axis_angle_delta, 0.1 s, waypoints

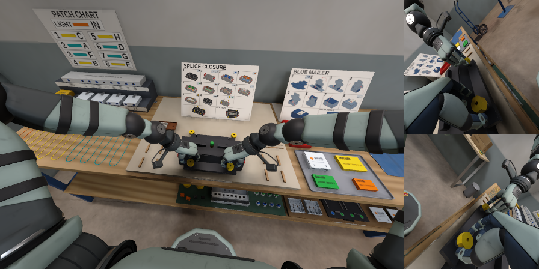R 399 -76 101, 0 -1 -100, -7 100 0, 20, tips 13 17 104, 12 62 105, 5 36 62, -9 34 55. L 403 85 102, 1 0 -100, -24 97 0, 21, tips 12 -16 105, 12 -63 106, 5 -36 62, -8 -34 55. Base. Head 6 49. Camera 131 8 585, 65 7 -75, 10 -99 0

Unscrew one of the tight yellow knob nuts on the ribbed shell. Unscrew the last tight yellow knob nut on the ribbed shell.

right position: 0.0 0.0 0.1; rotation: 0.00 0.01 -1.00 14.9; gripper: 2.0; thumb: 0.0 0.0 0.0; index: 0.0 0.0 0.0; middle: 0.0 0.1 0.0; ring: 0.0 0.0 0.0
left position: 0.0 -0.1 -0.1; rotation: 0.01 -0.01 -1.00 15.3; gripper: 2.2; thumb: -0.1 0.1 0.0; index: 0.0 0.0 0.0; middle: 0.0 0.0 0.0; ring: 0.0 0.0 0.0
base: 0.0 0.0 0.0
head: 0.2 0.0
